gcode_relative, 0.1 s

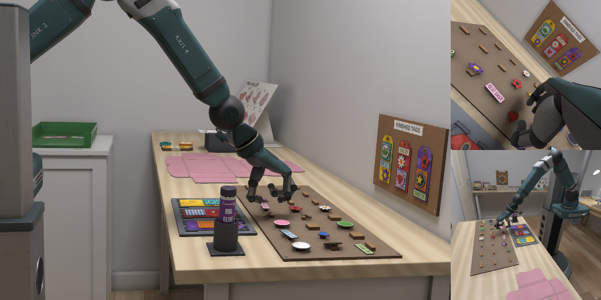R 106 -592 32, 1 1 -100, 4 -100 -1, 21, tips 16 22 106, 17 71 107, 6 44 74. Base. Camera -951 -278 343, 97 -19 -17, -18 -98 4

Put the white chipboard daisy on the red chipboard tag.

G91 G1 X6.9 Y-23.3 Z0.0 A0.0 B0.0 C0.4 S21.4
